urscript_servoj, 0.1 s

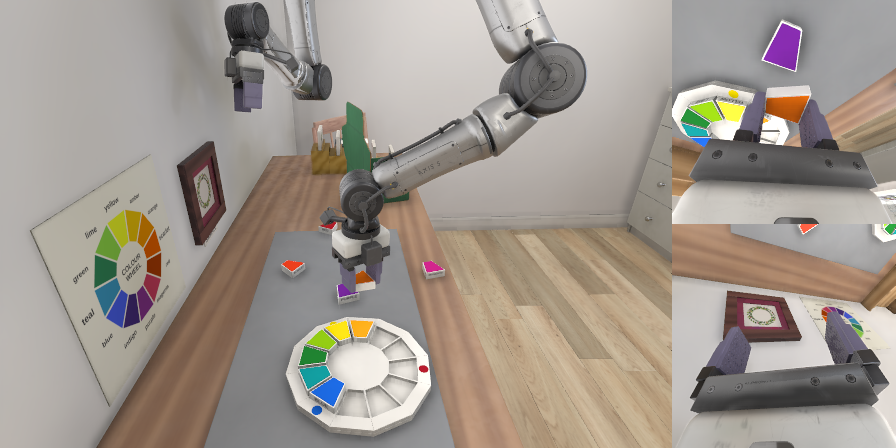R joints -14 8 -31 141 2 -108 43, 260 -88 368, 22 19 -96, 15 96 22, 94. L joints -14 33 -33 95 21 -64 115, 227 281 84, 0 -1 -100, -99 14 0, 43. Torso joints 704. Base. Camera 603 768 514, -49 -74 -45, -82 57 -4
servoj([-0.2400, 0.1368, -0.5381, 2.4530, 0.0342, -1.8849, 0.7449]) # right
rq_move(0) # right
servoj([-0.2511, 0.5836, -0.5721, 1.6500, 0.3607, -1.1180, 2.0130]) # left
rq_move(137) # left
set_torso([0.704])
set_base([0.000, 0.000, 0.0000])

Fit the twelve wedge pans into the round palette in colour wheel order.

servoj([-0.2391, 0.1361, -0.5389, 2.4530, 0.0333, -1.8858, 0.7452]) # right
servoj([-0.2639, 0.6053, -0.4700, 1.6057, 0.4252, -1.0983, 2.0937]) # left
rq_move(151) # left
set_base([0.000, 0.000, -0.0001])
